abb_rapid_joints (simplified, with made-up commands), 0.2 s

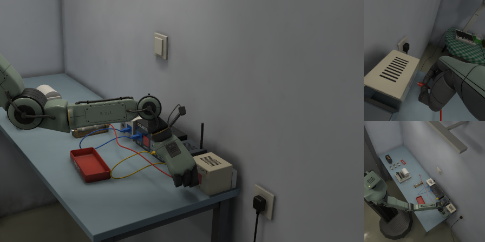R joints -49 30 67 -16 -72 73, 557 511 34, -11 36 -93, 95 -24 -21, 0, tips 22 43 129, 25 65 131, 8 55 75, -14 52 66. Torso joints 677. Base. Camera 1444 -470 747, -64 68 -36, 72 69 4
MoveAbsJ [-49.2,30.4,66.9,-16.5,-71.8,73.0], v10, fine, tool0;
g_MoveTo 0.0;
Set_thumb [21.6,42.9,128.9];
Set_index [24.7,65.1,131.5];
Set_middle [8.3,54.7,74.6];
Set_ring [-13.5,52.5,66.2];
Set_torso [677.0];
Set_base [0.0,0.0,0.0];

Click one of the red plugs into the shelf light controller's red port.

MoveAbsJ [-49.1,30.4,66.8,-16.1,-71.6,72.8], v10, fine, tool0;
Set_thumb [23.8,57.0,121.8];
Set_index [27.8,51.2,122.5];
Set_middle [8.3,54.8,75.2];
Set_ring [-13.5,52.6,65.8];
Set_base [-0.1,0.0,0.0];
